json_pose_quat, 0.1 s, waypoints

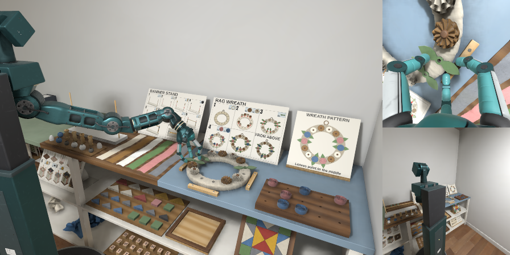R 343 -628 906, -7 -27 -96, 25 93 -28, 52, tips 0 -47 153, 27 16 153, -22 12 153. Base. Camera -779 -886 1535, 90 21 -38, 22 -97 0
{"arm": {"position": [0.343, -0.628, 0.906], "rotation": [0.020, -0.131, -0.982, 0.138], "gripper": 0.052, "thumb": [0.000, -0.047, 0.153], "index": [0.027, 0.016, 0.153], "middle": [-0.022, 0.012, 0.153]}, "base": [0.000, 0.000, 0.000]}

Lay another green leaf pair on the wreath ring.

{"arm": {"position": [0.343, -0.627, 0.957], "index": [0.027, 0.016, 0.154], "middle": [-0.021, 0.013, 0.153]}}
